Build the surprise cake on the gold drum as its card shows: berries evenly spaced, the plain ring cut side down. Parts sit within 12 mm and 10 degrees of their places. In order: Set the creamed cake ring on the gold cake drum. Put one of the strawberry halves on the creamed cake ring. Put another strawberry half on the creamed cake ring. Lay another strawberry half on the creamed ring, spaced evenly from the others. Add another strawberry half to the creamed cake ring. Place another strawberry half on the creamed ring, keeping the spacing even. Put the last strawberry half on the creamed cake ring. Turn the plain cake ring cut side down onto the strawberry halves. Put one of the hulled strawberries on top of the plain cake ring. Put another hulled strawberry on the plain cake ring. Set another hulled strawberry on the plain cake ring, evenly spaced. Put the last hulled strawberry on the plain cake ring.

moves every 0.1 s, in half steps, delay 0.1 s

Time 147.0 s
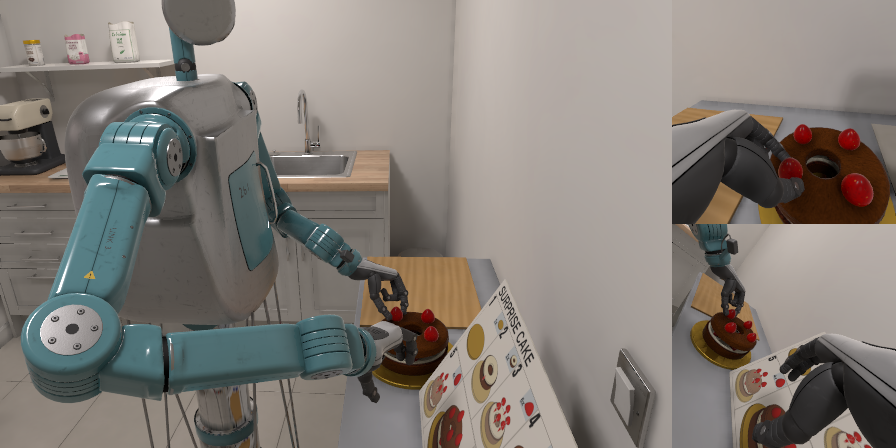C521 R516631420522594525562466571068t515505624i521589625m504589625e427578367 L528654504529582451414500449012t515471624i515432625m506456567e453613577

hold
hold
L500498500t500498500i500502500
Lt500501500i500501500
L500498500i500499500
L500494500t500502500i500498500
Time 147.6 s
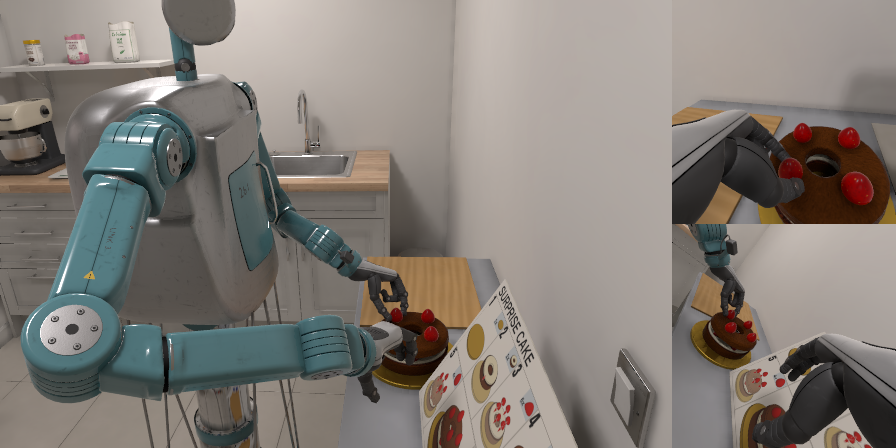C521 R516631420522594525562466571068t515505624i521589625m504589625e427578367 L528654504529582451414500449013t515472624i515431625m506456567e453613577

L500478500t500502500i500497500e511496507
L501458502t500503500i500497500
L509436515t500505500m500500503
L519428533t500505500m500500505
L533444560m500500506
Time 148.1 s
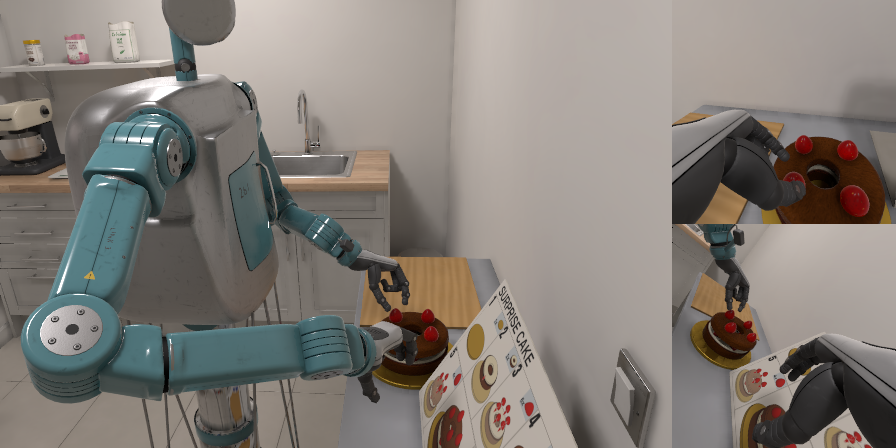C521 R516631420522594526562466571068t515505624i521589625m504589625e427578367 L528646505529582451414500449018t515475624i515428625m506456568e455612579

L544468579e523464565
L549484586e520456571
L547488584m500500501
L537490567m500500501
L525494547
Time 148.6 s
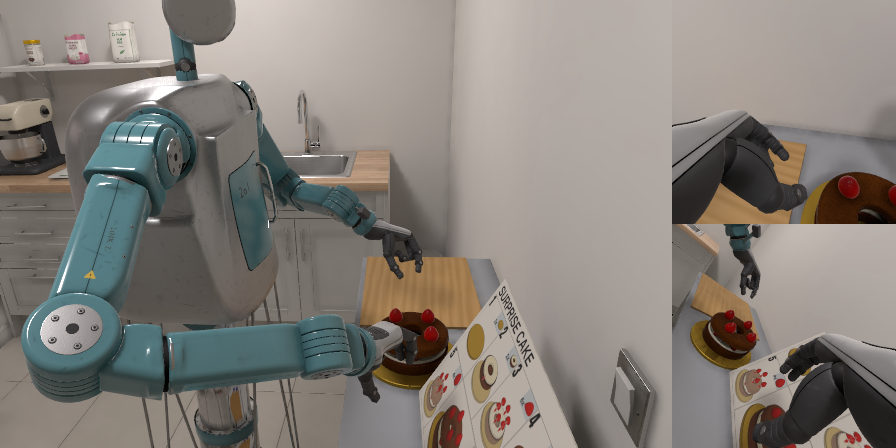C521 R516631420522594525562466571068t515505624i521589625m504589625e427578367 L539637524529582451414500449022t515479624i515427625m506457573e460603594

L515496524
hold
L500500500
hold
hold
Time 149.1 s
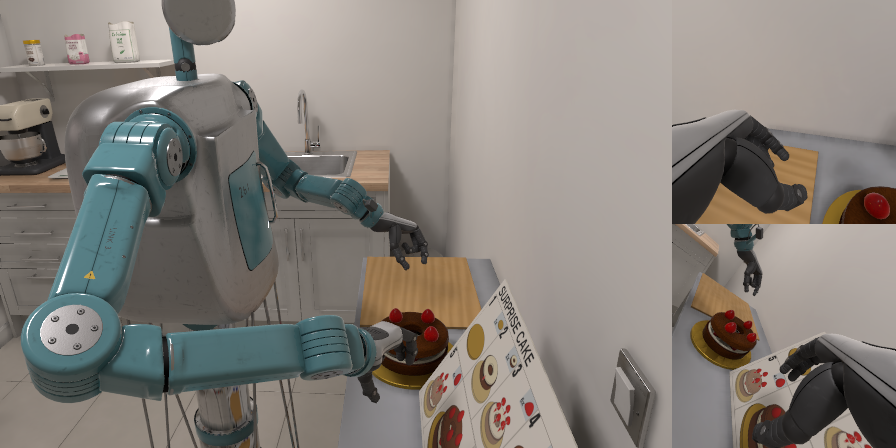C521 R516631420522594525562466571068t515505624i521589625m504589625e427578367 L542636531529582451414500449022t515479624i515427625m506457574e460600598

hold
hold
hold
hold
hold
